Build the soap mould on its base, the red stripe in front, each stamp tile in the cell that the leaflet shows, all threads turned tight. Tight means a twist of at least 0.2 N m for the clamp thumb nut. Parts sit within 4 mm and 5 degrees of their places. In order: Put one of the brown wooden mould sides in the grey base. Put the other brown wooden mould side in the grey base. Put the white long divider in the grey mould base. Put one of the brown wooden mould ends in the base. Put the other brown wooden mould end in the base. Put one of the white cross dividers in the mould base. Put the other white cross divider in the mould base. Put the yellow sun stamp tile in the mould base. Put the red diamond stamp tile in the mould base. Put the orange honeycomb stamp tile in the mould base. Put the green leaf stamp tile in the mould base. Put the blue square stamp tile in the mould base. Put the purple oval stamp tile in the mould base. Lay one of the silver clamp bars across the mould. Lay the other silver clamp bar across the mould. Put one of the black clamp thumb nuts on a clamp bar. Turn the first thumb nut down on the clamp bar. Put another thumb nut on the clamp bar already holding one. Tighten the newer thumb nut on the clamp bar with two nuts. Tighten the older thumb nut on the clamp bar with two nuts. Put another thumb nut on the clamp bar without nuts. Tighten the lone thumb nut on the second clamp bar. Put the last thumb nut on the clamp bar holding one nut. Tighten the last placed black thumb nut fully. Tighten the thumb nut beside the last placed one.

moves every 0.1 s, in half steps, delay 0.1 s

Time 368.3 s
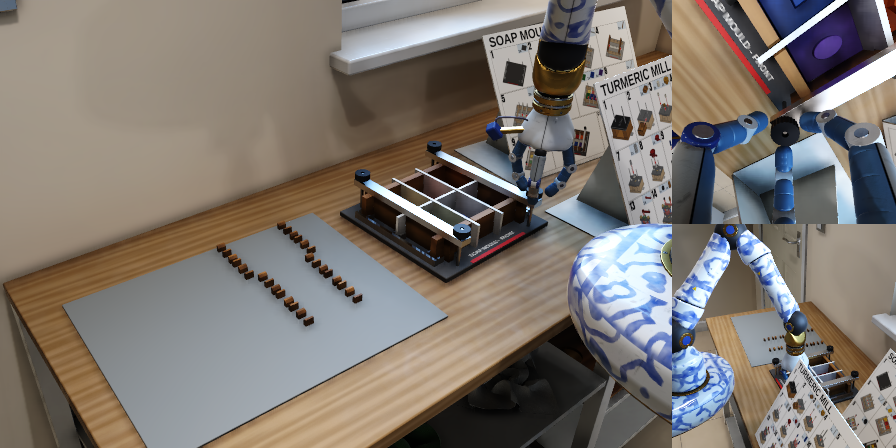C533 R588642503501600501530499595034t500474647i522513646m479512646e578518449

R500500500500392500500
R500500500500392500500
R500498500498394498500
R500498500498394498500e525492514
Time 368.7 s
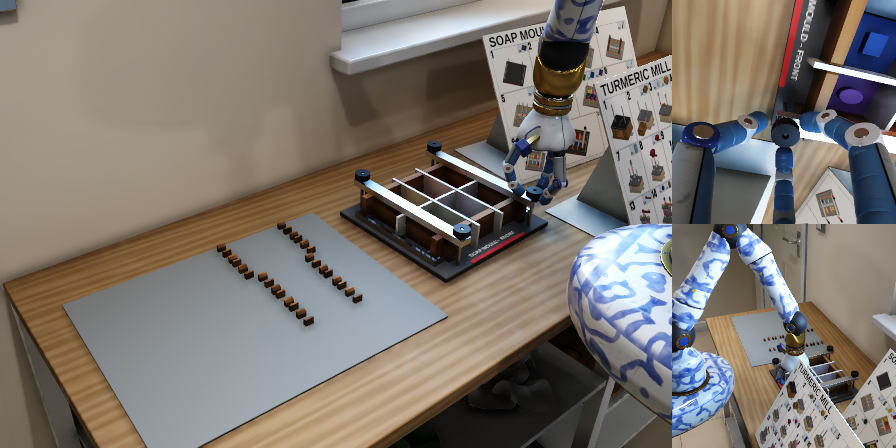C533 R588642503500600501454499589034t500474647i522513646m478513646e586515453

R500500500500392500500
R500500500500392500500
R500500500500392500500
R500498500498392500500
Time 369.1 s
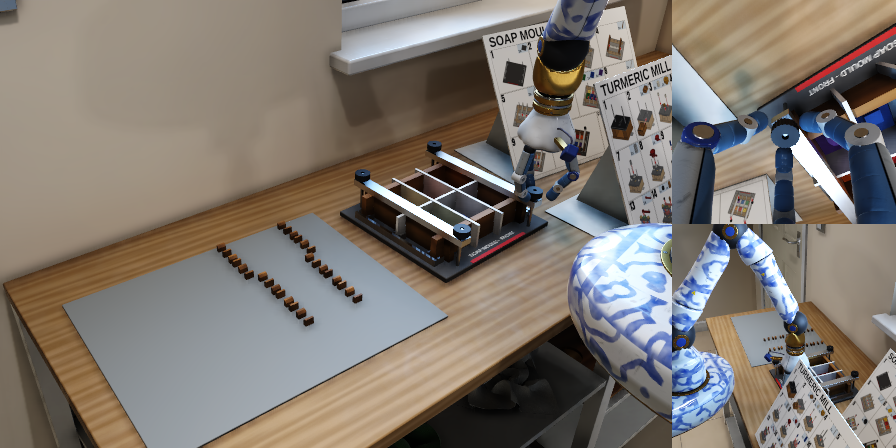C533 R588642503500600501404500530035t500474647i522513646m478513646e592513456

R500498500498398500500t500504500i498499500m502499500e523496510
R500500500500420500500t500506500i496497500m504498500
R500500500500448500500t500506500
R502500500500474500500t500506500i496497500m504497500
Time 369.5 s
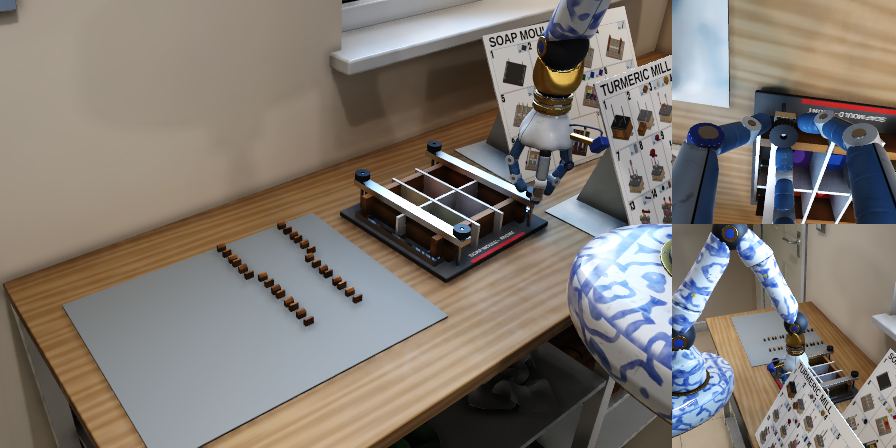C533 R588642503500600501406500465028t500479647i519511647m480512647e597512458

Ri496498500m504497500
Rt500505498i495497498m505497498
Rt500512494i486492493m515491492
R500500500500504500500t500512493i486492492m516491491
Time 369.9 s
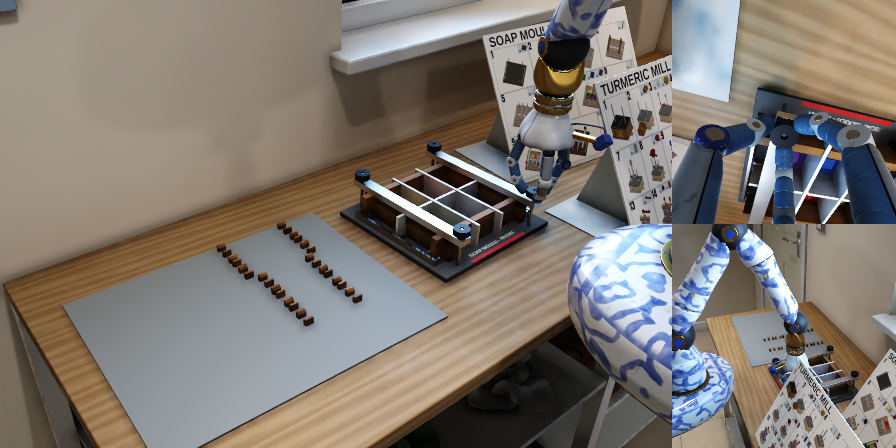C533 R588642503500600501409500459023t500482647i517509646m482511647e598512459

R500500500500516500500t500510495i489494494m513492493
R498500500500536500500m513493493
R500498500500566500500i488495494m514492493
R500498500500592500500t500511495i486495493
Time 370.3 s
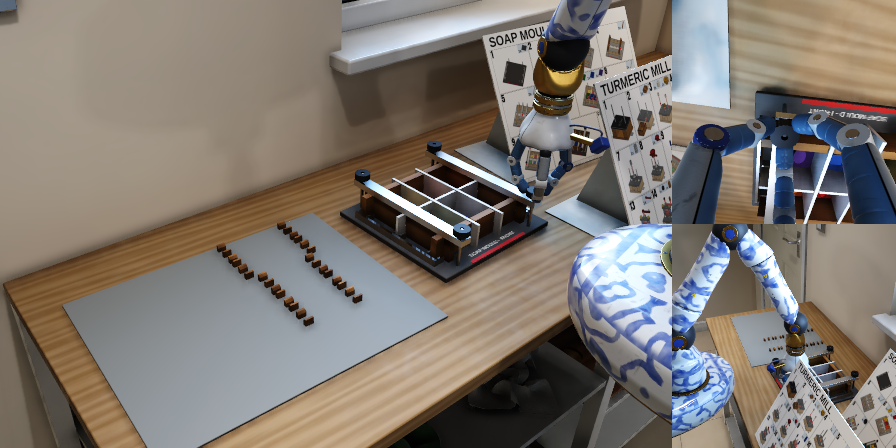C533 R588643503500600500403500476021t500483646i517507646m483511646e597512458

R500500500500606500500t500513494i483494491m516489491
R500498500500608500500t500514493i480493489m518488489
R500498500502608500500t500516492i479492488m520486488e464508483
R500498500502608500500
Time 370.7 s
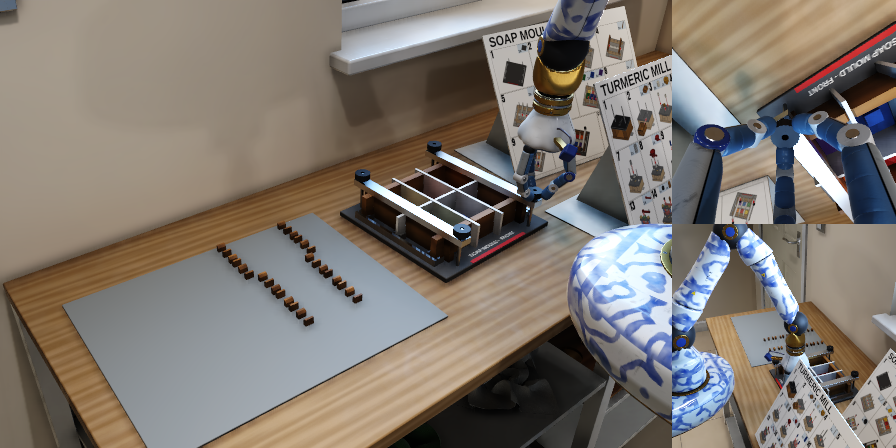C533 R588643503500600500409500541020t500483646i517508646m483511646e592513456

R500498502500608500500t500515492
R502498502500608500500i479493488m519487488
R502498502502608500500
R502498502502608500500e462516482
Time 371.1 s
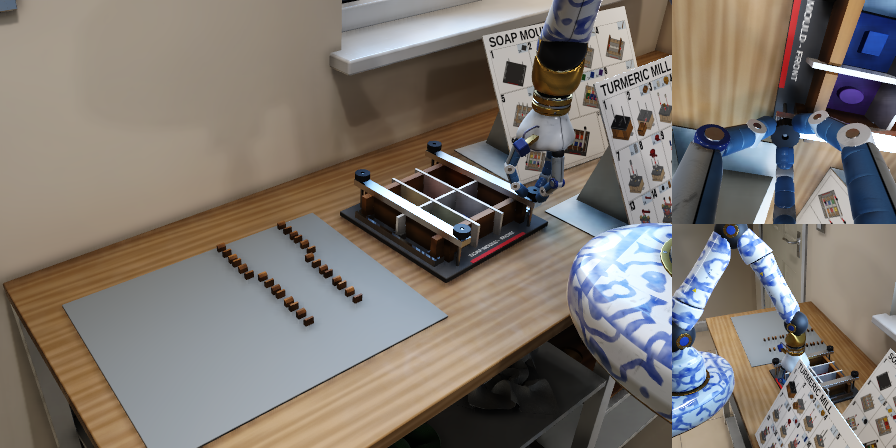C533 R588643503500600500464500593020t500483646i517507646m484510646e585515453

R502498502500608500500
R502498502500608500500
R504498500502608500500i477494488
R504498500502608500500e462522480
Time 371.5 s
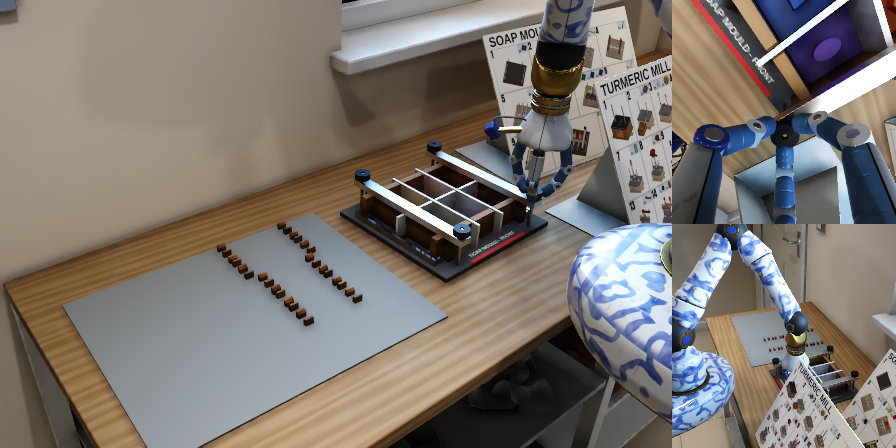C533 R587643503500600500550500587020t500483646i517507646m483510646e577519449

R504498500500608500500
R506498499500608500500t500516492m519486488
R506498499500608500500
R506498497500608500500e464530481
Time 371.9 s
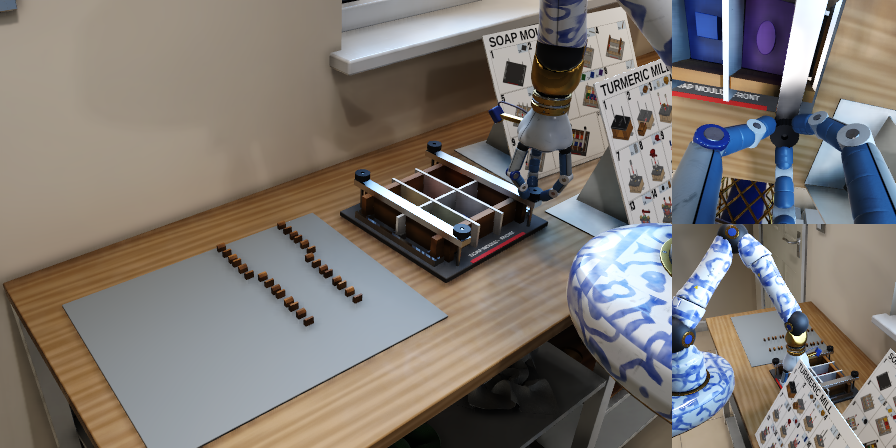C533 R587643503500600500597500526020t500483646i516508646m483509646e570524446

R504498498500608500500
R504498496500608500500
R504498496500608500500
R504498496500604498500t500512494i484494492m516491491e468532485
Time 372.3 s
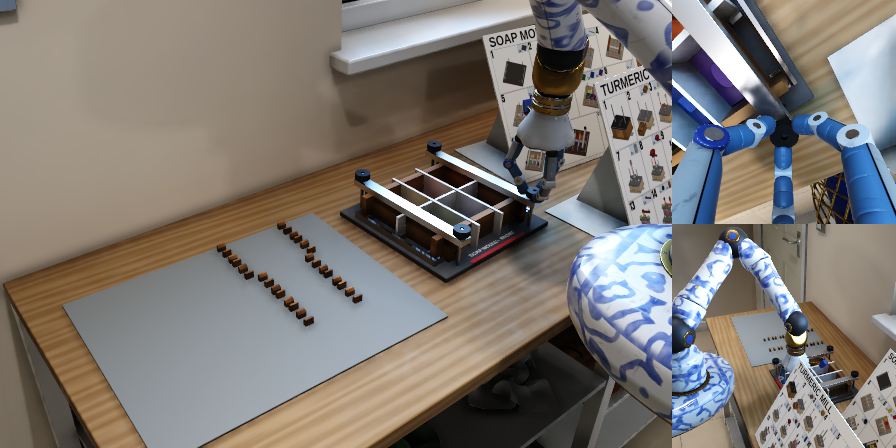C533 R588643503500600501591501458020t500483646i516508646m483509646e563530443

R504498496500580498500t500504498i494498497m506497497
R502498496500552500500t500499500i501500500m499500500
R502500496500526500500t500499500i501501500m499500500
R502500498498510500500t500499500i501502500m498500500
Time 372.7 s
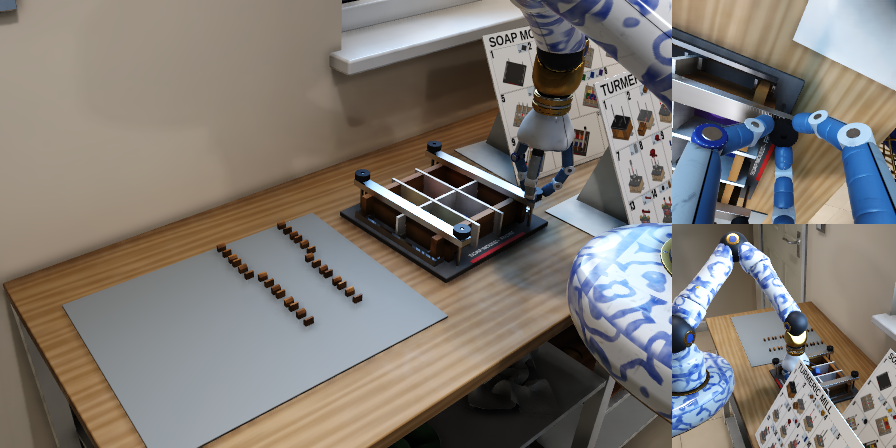C533 R588642503500600501550501414024t500480647i518507646m482510646e558535441

Rt500499500i501502500m498501500
Rt500497499i503503500m496502500
Rt500497499i502502500m498501500
Ri501501500
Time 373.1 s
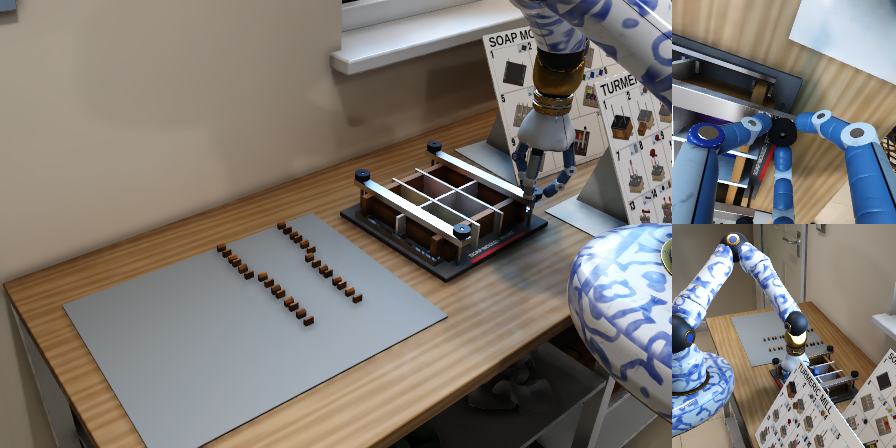C533 R588643503500600500549500413029t500478646i520510646m479511646e558535441

R500500500500492500500t500498500i501501500m500501500
R500500500500476500500i501501500
R500500500500452500500i501502500
R502498500500422500500e517482504
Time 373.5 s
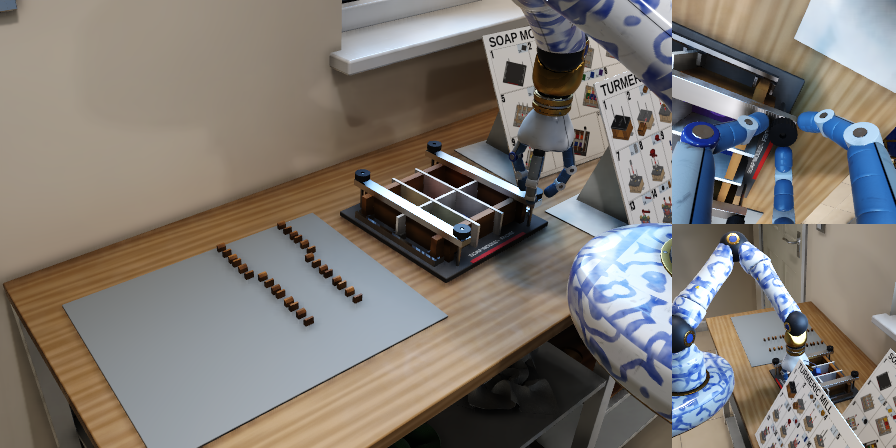C533 R588643503500600500559500419032t500475646i521511646m479512646e559535441

R500498500500402500500
R500500500500394498500
R500500500500392498500
R500498500500392500500
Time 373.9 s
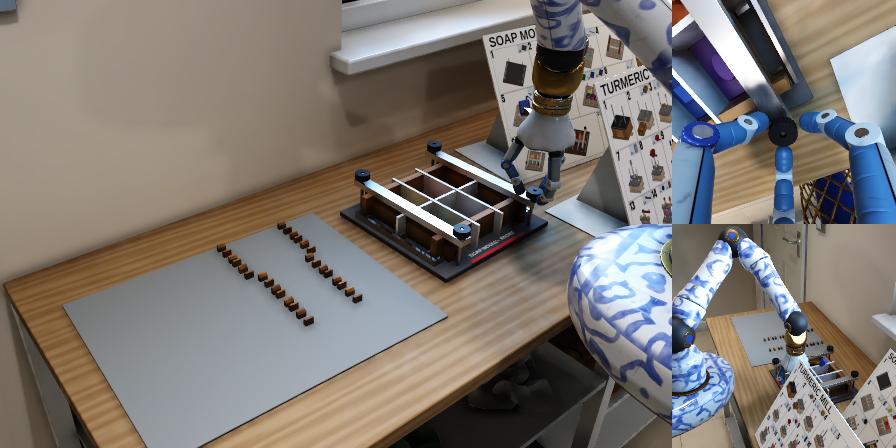C533 R588643503501600501597499476033t500475646i521513646m479512646e563530443

R500498500500392500500e534470515
R500498500500392500500
R500500500498392500500
R502500500498392500500
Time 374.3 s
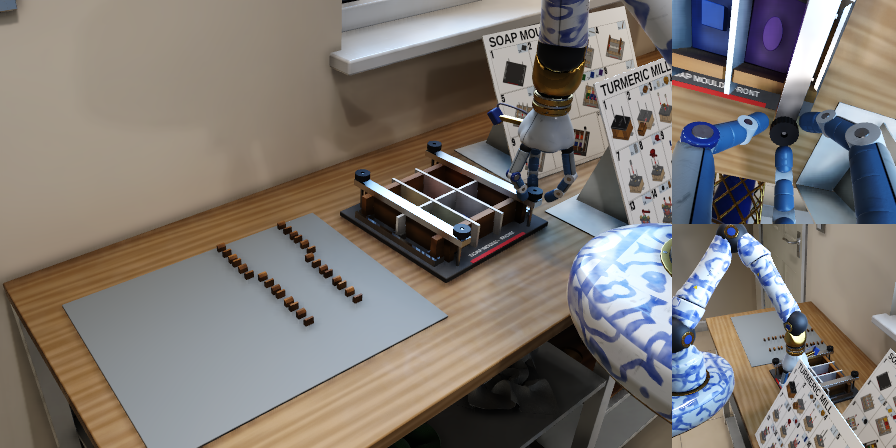C533 R588643503500600501585499552033t500475646i521513646m479512646e570523446

R500500500500392500500e531480513
R500498500500392500500
R500498500500392498500
R502498502500392498500
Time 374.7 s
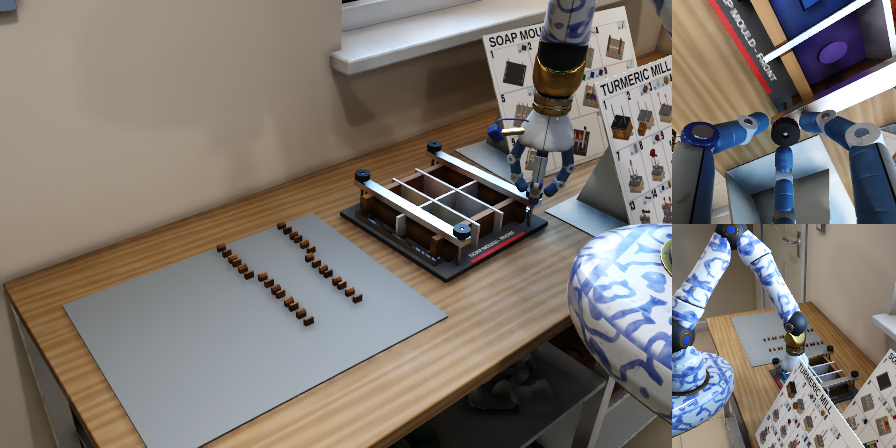C533 R588643503500600501532499595033t500475646i521513646m479512646e578519449

R500500500498392500500
R500500500498392500500
R500500500500392500500
R500498500500394500500e527490511
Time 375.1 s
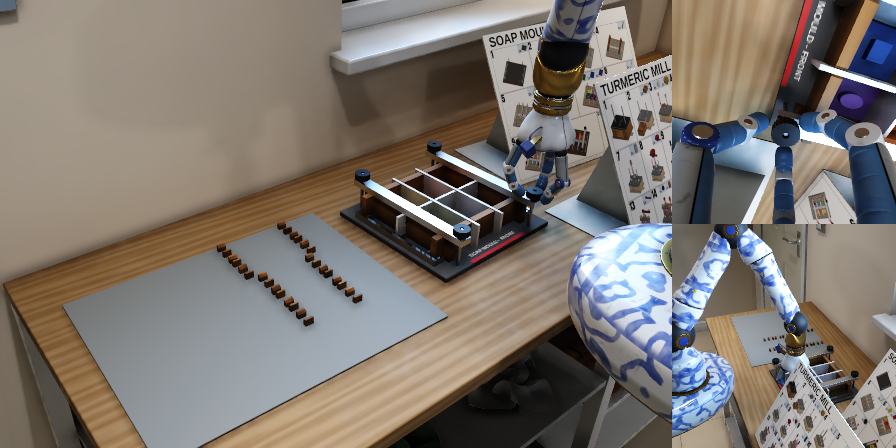C533 R588643503500600501447500585033t500475646i521513646m479512646e586515453

R500498500498394498500
R500500500498392498500
R500500500500392500500
R500500500500392500500
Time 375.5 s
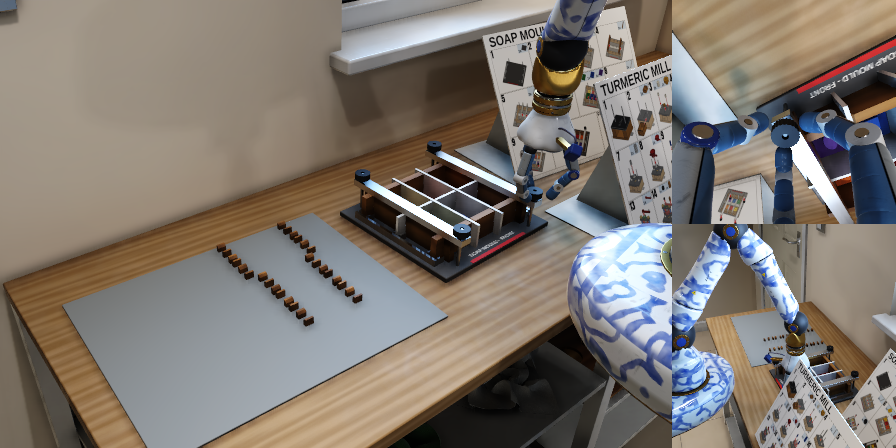C533 R588643503501600500402501522033t500475646i521513646m479512646e592513456

R500498500500404500500t500504500i497498500m504498500
R500500500500432500500
R500500498500460500500t500504500
R500500498500482500500t500504500i497498500m504498500
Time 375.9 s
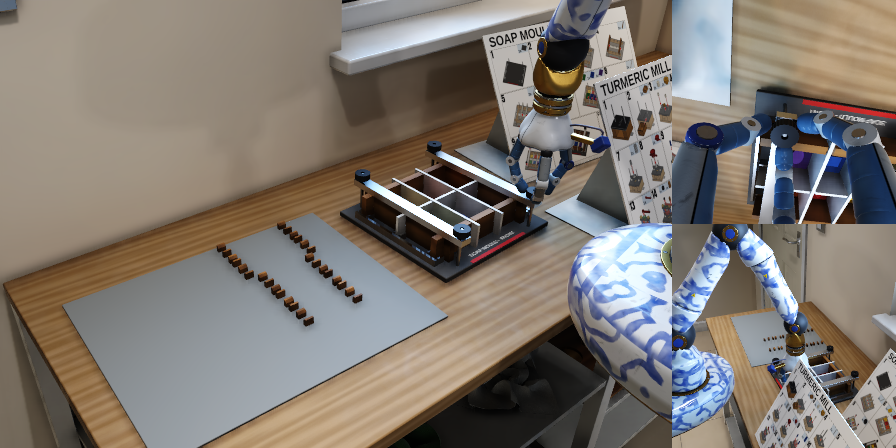C533 R588643503500600501407501463027t500479646i519511646m481511646e598512459

Rt500504500i497498500m500501500
Ri497498501
Rt500503498i496498498m507496497
R500500500500508500500t500511495i487492493m517490492
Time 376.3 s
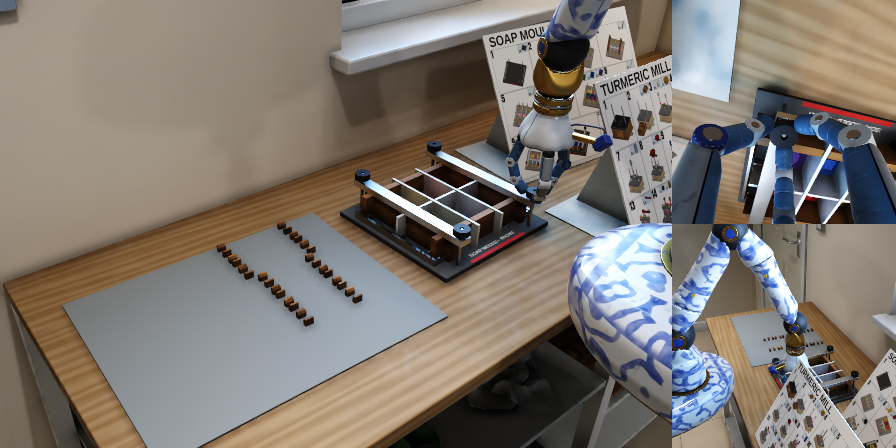C533 R588643503500600501409501458024t500481647i517510647m481511647e598512459

R500500500500524500500t500516491i480489487m523486486
R500500500500548500500t500515493i482490489m521487488
R500500500500578500500t500514493e473506489
R500498500500598500500t500515493i481491489m520487488
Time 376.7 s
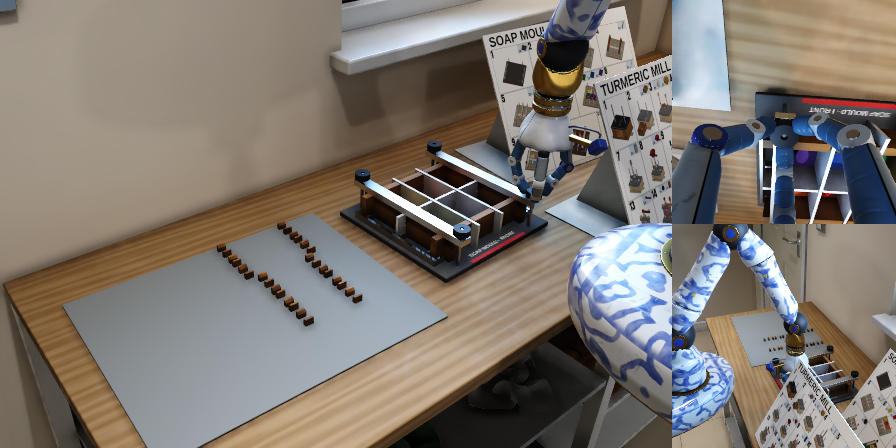C533 R588643503500600501402501482020t500483645i516508645m484510646e597512458

R500498500500608500500t500517492i479489487m523485486
R502498500500608500500t500519490i476488485m525484484
R502498500500608502500i475488484m525483483
R502500500502608502500e466510483
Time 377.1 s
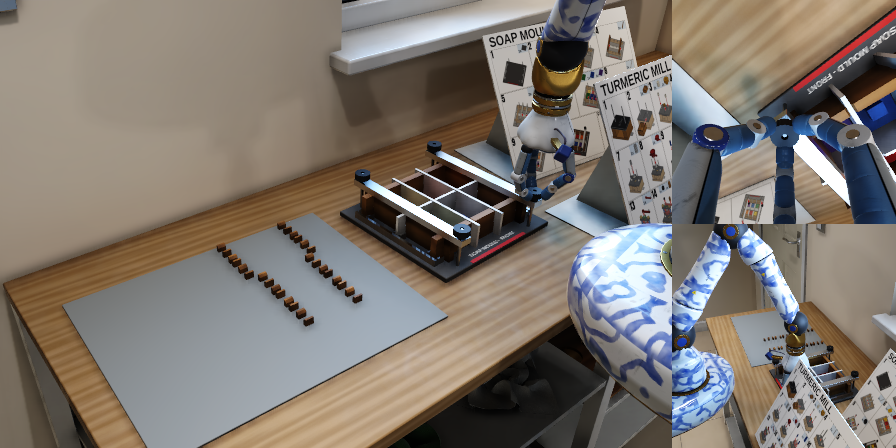C533 R588643503501600500417500556019t500483646i516508645m484510646e591514455

R502498500500608500500t500518490i476488485m524484484
R502498500500608500500
R502498500500608500500t500517491i477489486m522484485
R502498500502608500500
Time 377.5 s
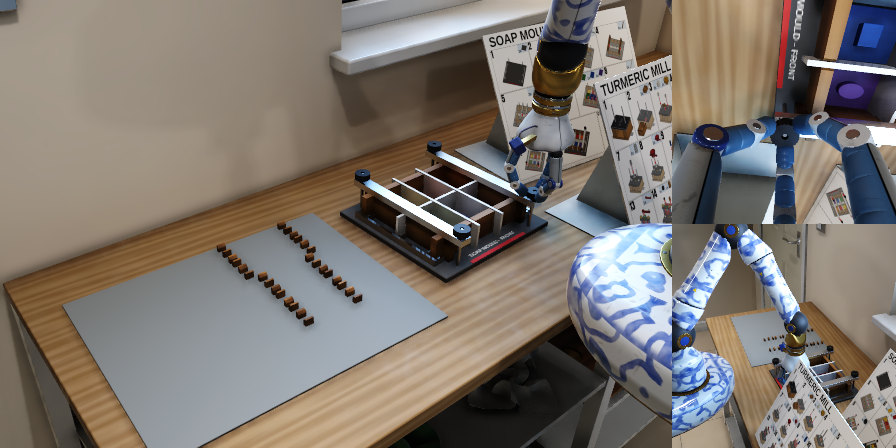C533 R588643503500600500481500598019t500483645i516508646m485510646e583516452

R502498500500608500500
R504498500500608500500e460522482
R504498500500608500500
R504498500502608500500t500517491i476491486m521484486
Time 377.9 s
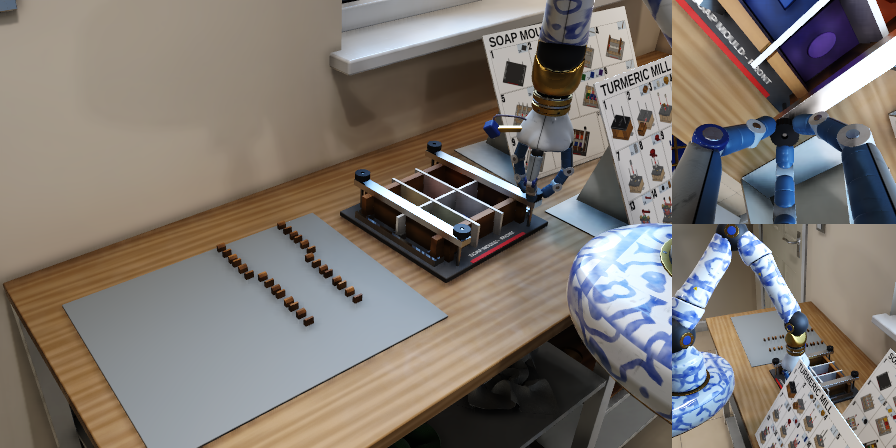C533 R588643503500600500557500582019t500483646i516508646m485510646e576520449

R504498500502608500500
R504498500500608500500
R504498498500608500500e460532484
R504498498500608500500
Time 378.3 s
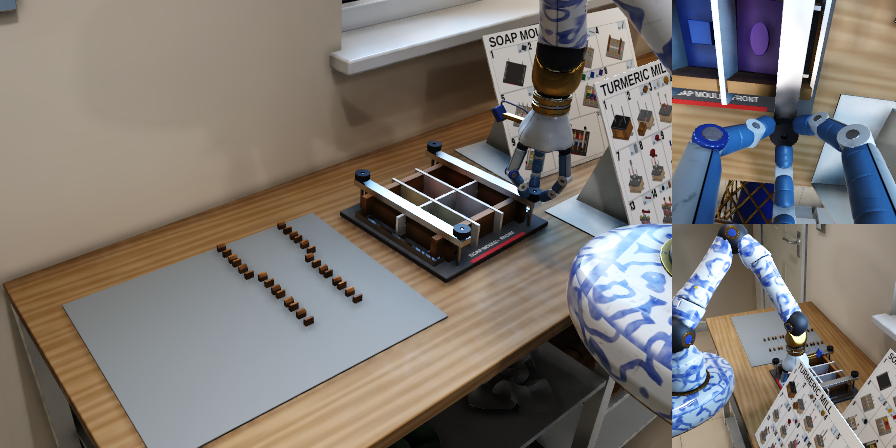C533 R588643503500600500598500518020t500482646i516508646m484509646e569525446

R504498498500608500500
R504498498500608500500
R502498498500608500500e468534483
R502498498500596500500t500510495i487495493m513492493
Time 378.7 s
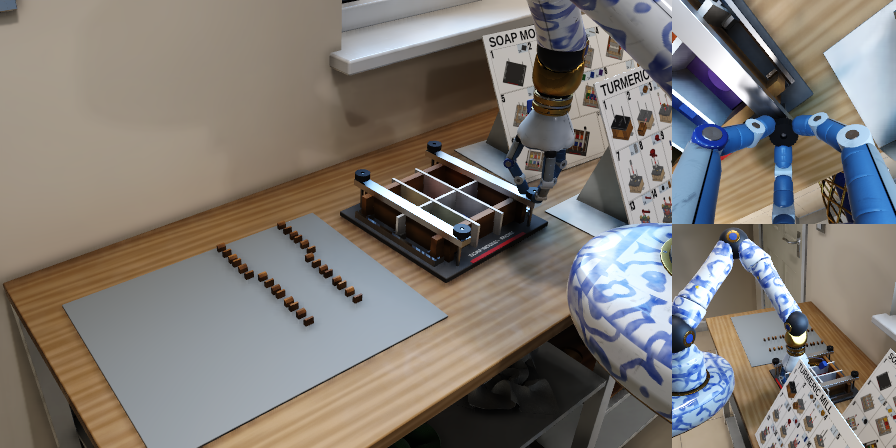C533 R588643503500600501582500443020t500482646i515509646m484509646e562531443

R502500498500570498500t500501500i499499500m501499500
R502500498500542498500t500499500i501500500m499500500
R502500498500518500500t500499500i501501500m499500500
Rt500499499i501502499m499501499
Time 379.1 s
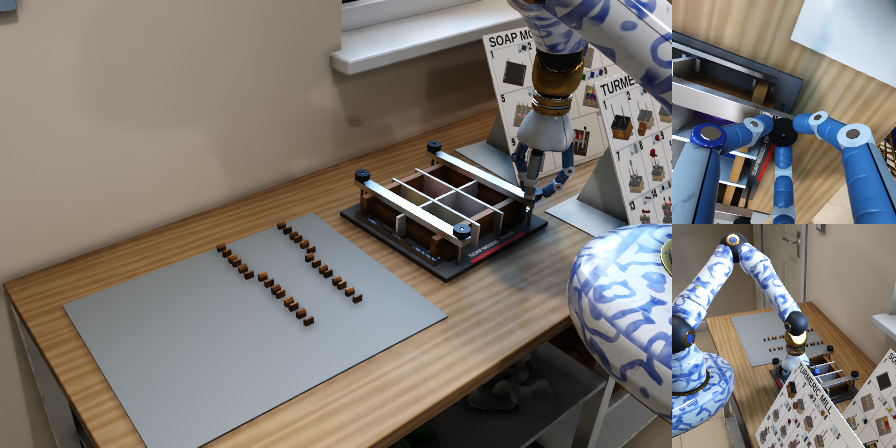C533 R588643503501600501549500413023t500480647i517508646m482510647e557536441

Rt500498499i502502499m498501499
Rt500497500i503502500m497502500
hold
R500498500500488500500
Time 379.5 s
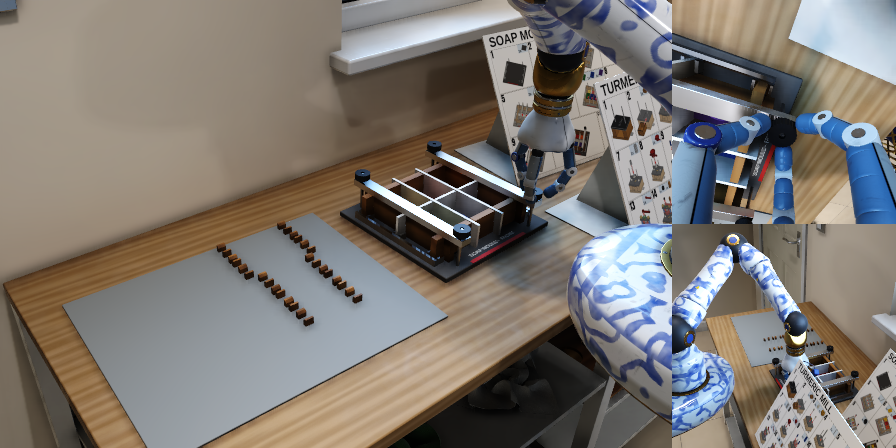C533 R588643503500600501549500413029t500477646i519511645m480511646e558536441

R500498500500472500500t500499500i502501501m499501500
R500500500500442500500t500499500i502501501m499501500
R500500500500412498500e519478508
R500500500500394498500i501501500
